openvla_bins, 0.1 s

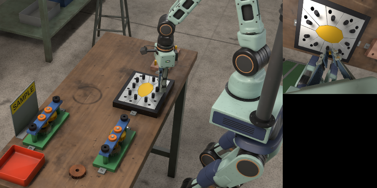R 84 -32 1789, -3 79 61, -22 -60 77, 17. Base. Camera 1126, 3 -79 -62

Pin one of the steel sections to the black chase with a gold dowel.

128 125 125 128 128 128 31 128 128 128
